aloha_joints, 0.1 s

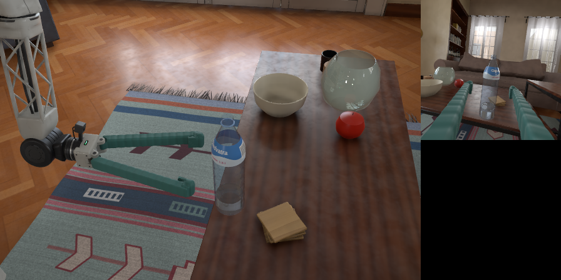R joints -80 54 140 -109 89 13, 554 570 174, 99 13 -9, 13 -99 0, 150. Torso joints 99. Camera 807 -76 878, -22 71 -67, 97 25 -5
[-1.391, 0.936, 2.443, -1.897, 1.553, 0.229, 0.79, 0.099]

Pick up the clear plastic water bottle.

[-1.328, 0.939, 2.416, -1.960, 1.559, 0.200, 0.70, 0.099]
